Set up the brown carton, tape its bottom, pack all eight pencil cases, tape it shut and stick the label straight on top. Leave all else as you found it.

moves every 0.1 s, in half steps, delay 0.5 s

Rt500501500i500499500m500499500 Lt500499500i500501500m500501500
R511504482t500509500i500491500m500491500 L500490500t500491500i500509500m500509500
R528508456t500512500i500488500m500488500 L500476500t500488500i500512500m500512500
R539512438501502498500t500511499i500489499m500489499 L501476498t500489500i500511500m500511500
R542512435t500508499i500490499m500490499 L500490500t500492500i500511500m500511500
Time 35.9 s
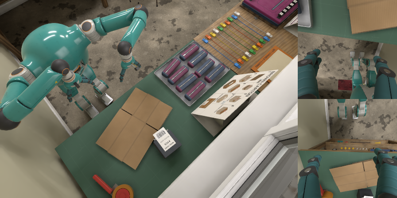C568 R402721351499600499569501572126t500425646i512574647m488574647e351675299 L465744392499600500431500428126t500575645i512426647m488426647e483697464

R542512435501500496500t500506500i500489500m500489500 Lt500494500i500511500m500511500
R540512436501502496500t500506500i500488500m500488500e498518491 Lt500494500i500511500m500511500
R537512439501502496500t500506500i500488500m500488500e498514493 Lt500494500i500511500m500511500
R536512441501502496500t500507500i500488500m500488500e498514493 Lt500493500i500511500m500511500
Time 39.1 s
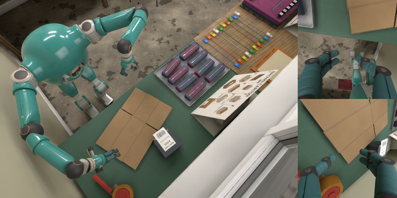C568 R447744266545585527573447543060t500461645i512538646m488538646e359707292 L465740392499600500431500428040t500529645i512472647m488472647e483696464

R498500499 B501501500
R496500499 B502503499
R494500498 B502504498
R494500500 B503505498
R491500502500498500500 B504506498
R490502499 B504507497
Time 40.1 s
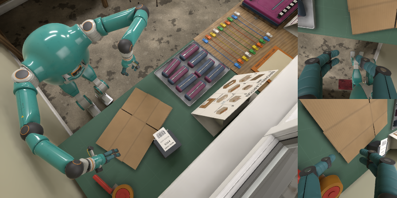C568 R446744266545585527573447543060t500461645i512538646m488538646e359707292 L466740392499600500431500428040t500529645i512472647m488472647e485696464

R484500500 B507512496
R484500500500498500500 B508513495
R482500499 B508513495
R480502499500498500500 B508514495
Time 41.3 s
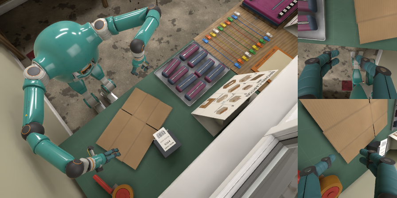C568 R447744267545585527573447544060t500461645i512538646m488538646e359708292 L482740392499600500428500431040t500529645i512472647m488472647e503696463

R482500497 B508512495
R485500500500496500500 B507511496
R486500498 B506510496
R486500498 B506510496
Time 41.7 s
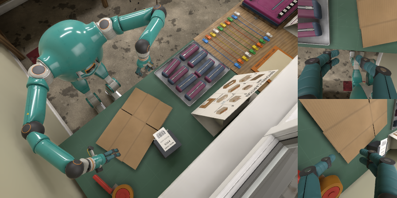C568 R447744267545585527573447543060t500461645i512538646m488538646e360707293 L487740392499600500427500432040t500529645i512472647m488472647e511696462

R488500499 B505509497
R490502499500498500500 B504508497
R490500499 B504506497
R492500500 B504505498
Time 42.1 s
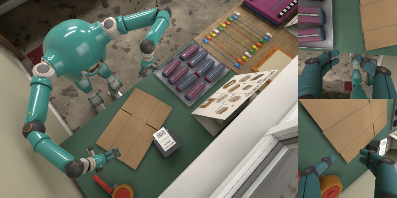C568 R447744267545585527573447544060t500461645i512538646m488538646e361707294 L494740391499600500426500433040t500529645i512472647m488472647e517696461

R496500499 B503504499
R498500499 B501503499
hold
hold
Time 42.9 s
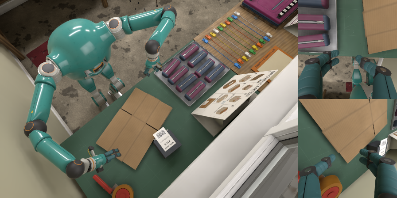C568 R447744267545585527573447543060t500461645i512538646m488538646e362707295 L500740391499600500425500434040t500529645i512472647m488472647e524696461

R500502500 L500498500
L500494500e503508497
L500486500
Re499490502 L500482500e502500494
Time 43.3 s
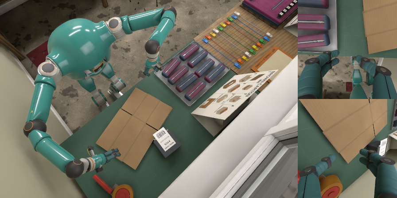C568 R447744267546585527573447543060t500461645i512538646m488538646e362707295 L500740391499600500425500434040t500529645i512472647m488472647e524696461

R500504500e499486502 L500476500e502494494
Re499482504 L500470500e501488496
Re499482504 L500468500e499482496
Re499480504 L500464500e499480496
Re501480504 L500460500501500498500e499478496
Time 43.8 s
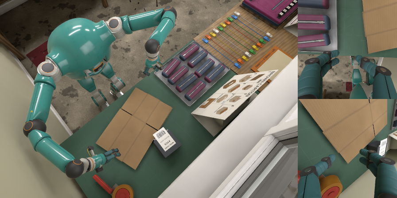C568 R447744267546585527573447544060t500461645i512538646m488538646e362707296 L500738391499600500425500434040t500529645i512472647m488472647e524697460

R500502500e503476505 L500458500e497472497
Re502476507 L500458500e497468497
Re504476507 L500458500e496466499
Re506474508 L500458500e496466501
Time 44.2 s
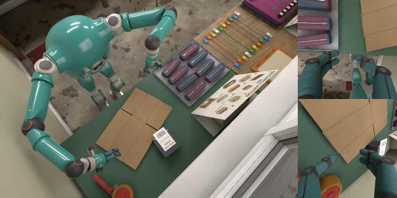C568 R447744267546585527573447544060t500461645i512538646m488538646e361703296 L499733391499600500425499434040t500529645i512472647m488472647e525694459

Re508476508 L500462500500500500500e496468501
Re510478511 L500464500e494470500
R500498500e510478511 L500466500e494472500
Re510480511 L500474500e494478500
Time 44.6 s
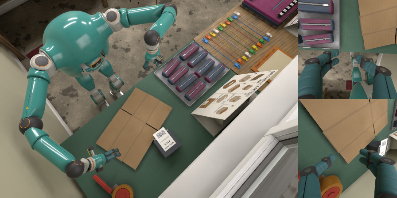C568 R447745267545585527573447544060t500461645i512538646m488538646e362698297 L500723391500600500425500434040t500529645i512472647m488472647e524688458

Re508486508 L500482500e496486499
R501496498e506488508 L501484498e496490499
Re505494505
hold
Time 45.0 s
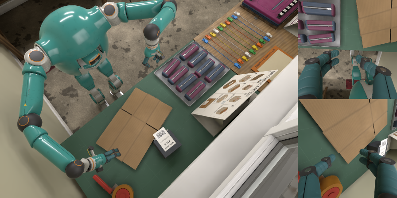C568 R447745267546585527573447543060t500461645i512538646m488538646e364693299 L499714391500600500425500434040t500529645i512472647m488472647e523681458

L500500500501500502500
hold
R500496500 L500498500500500500500
hold
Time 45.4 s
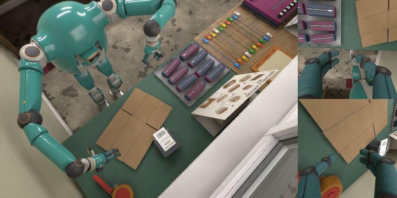C568 R447745267546585527573447543060t500461645i512538646m488538646e366689301 L500710391500600500425500434040t500529645i512472647m488472647e522677458

hold
hold
L494502498499498504500
L486506496497494510500
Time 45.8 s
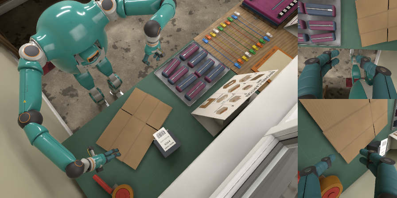C568 R447745267546585527573447543060t500461645i512538646m488538646e366689302 L499709391499600500425499434040t500529645i512472647m488472647e522677458

L481508493496490515500
L474510489495486519500
L466512487495482526500
L458512485496478532500
L455510484497474536500e499514510
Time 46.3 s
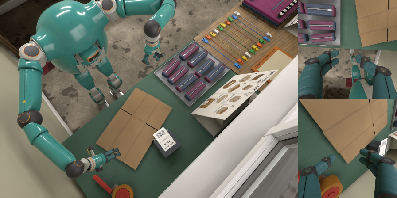C568 R447744267546585527573447543060t500461645i512538646m488538646e366689302 L499710391498600500425499434040t500529645i512472647m488472647e522677458

L449506480499470543500e500514515
L446498476499464549500e500518515
L448494472504458555500e500524515
L450482468507452560500e499522518
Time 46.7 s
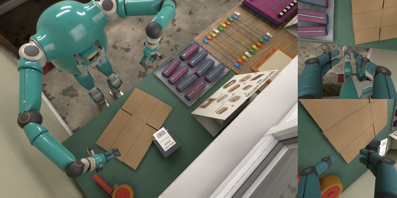C568 R447744267546585527573447543060t500461645i512538646m488538646e366689302 L493712389484599496433486427040t500529645i512472647m488472647e522680459

L454474463510448565500e499524520
L464464457515444570500e498528522
L480456451521442576500e496528522
L500452446526440581500e495528526
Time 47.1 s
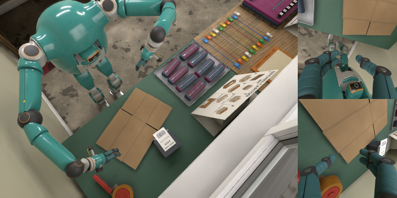C568 R447744267546585527573447543060t500461645i512538646m488538646e366689302 L483713385459591490455470416040t500529645i512472647m488472647e522684461

L522452442530436589500e494528530
L547456440535434594500
L572462438538434597500
L588476441535436594500
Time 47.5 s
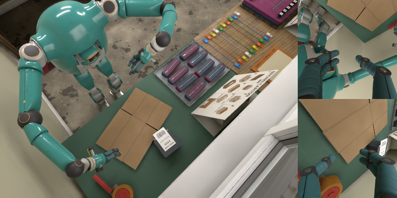C568 R447744267546585527573447543060t500461645i512538646m488538646e366689302 L472708377430566474504467406040t500529645i512472647m488472647e522689465

L586490442522444580500e493530519
L567500443506450557500e495530505
L546508444499452535500e495530495
L536520450502454523500e495532488
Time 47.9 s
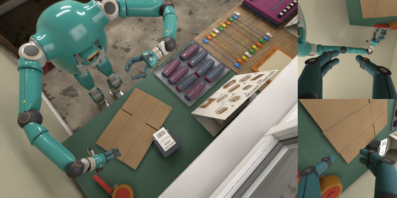C568 R447744267546585527573447543060t500461645i512538646m488538646e366689302 L475695362421519442561516422040t500529645i512472647m488472647e521695470

L535536455508456519500e493532486
L533554463514458516500
L528568472523460514500
L524584481529462514500e493530488
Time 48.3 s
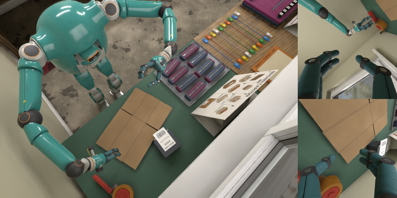C568 R447744267546585527573447543060t500461645i512538646m488538646e366689302 L494692349449491414562566456040t500529645i512472647m488472647e519701474

L515592491534466511500e491532485
L506604502541470511500e491530485
L500596508543474526500e492526483
L496572507539472558500e492524477
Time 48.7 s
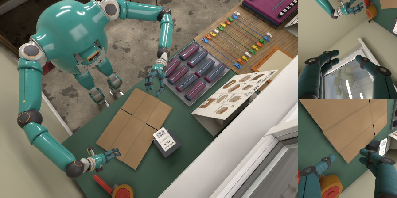C568 R447744267546585527573447544060t500461645i512538646m488538646e366689302 L503699339481491402561577481040t500529645i512472647m488472647e518707471

L494536500526468588500e494520469
L489512495520464598500e494514467
L484506498518464598500e494512469
L485504510521466586500e496508476
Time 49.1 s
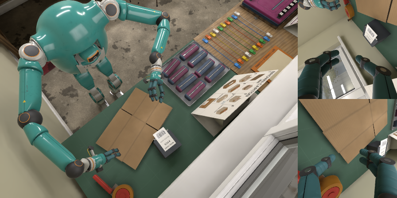C568 R447744267546585527573447543060t500461645i512538646m488538646e366689302 L506720337506516401553583517040t500529645i512472647m488472647e516714468

L493516527528466567500e497506487
L506518541529468545500e499502496
L516520548530470529500e501498502
L518524550528472520500e501498504
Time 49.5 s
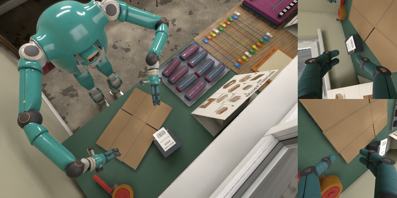C568 R447744267546585527573447543060t500461645i512538646m488538646e366689302 L505731337509543410494590542040t500529645i512472647m488472647e515719462

L516516548525474517500e501498504
L514514547523476514500e501498502
L512512542522478512500e502498501
L511508538518480509500e500498500
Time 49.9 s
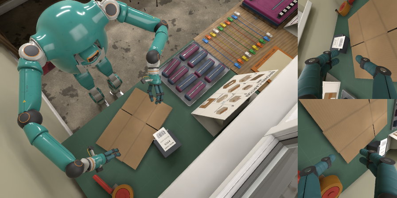C568 R447744267546585527573447544060t500461645i512538646m488538646e366689302 L503734343504562421440565548040t500529645i512472647m488472647e514720459

L508506533516482508500e500498500
L504506530513486507500
L504504524511490505500
L504504518508492502500
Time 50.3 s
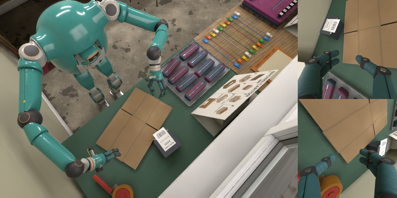C568 R447745267546585527573447543060t500461645i512538646m488538646e366689302 L507739354509576436423546545040t500529645i512472647m488472647e514720461

L504502509506494502500e499504498
hold
L500500500
hold
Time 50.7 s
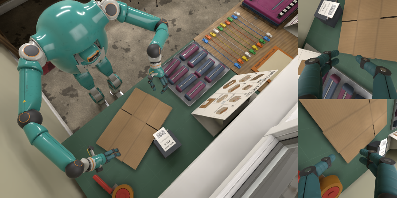C568 R447744267546585527573447543060t500461645i512538646m488538646e366689302 L508740362511584447415536539040t500529645i512472647m488472647e514719461

hold
R500536506 L499554502
R501574513 L501608504
R500586515 L501622504
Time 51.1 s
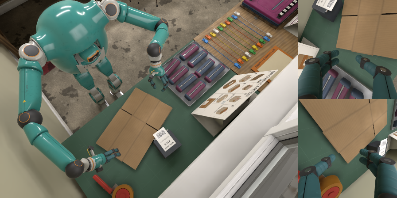C568 R447744267546585527573447543060t500461645i512538646m488538646e366689302 L509741365512587451413533537040t500529645i512472647m488472647e514719461

R501568511 L501600502498500499500
R502554507 L499570502
R501538504 L498542499
R499520502 L498518499
R500508500
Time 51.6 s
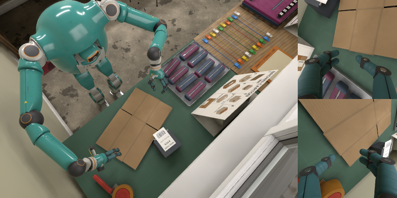C568 R447753268545585527573447544060t500461645i512538646m488538646e366693302 L509752365512587452413532537040t500529645i512472647m488472647e511725464

hold
Rt500498500 Lt500503502
R502502501 L502506499t500504502
R505498505t500497500 L498504493t500505502
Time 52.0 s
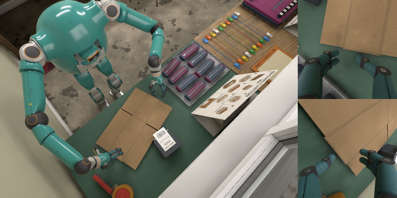C568 R447764270546585527573447544060t500461645i512538646m488538646e367700303 L509768365512586451413533536039t500528645i512472647m488472647e507731467

R510494511t500497501 L493500486500500500500
R509490513 L490500485495500503500t500506502
R507486512 L491500487490500506500
R506486510t500501500 L494502492483500510500
R508488508e499486498 L495504497478500513500t500505501
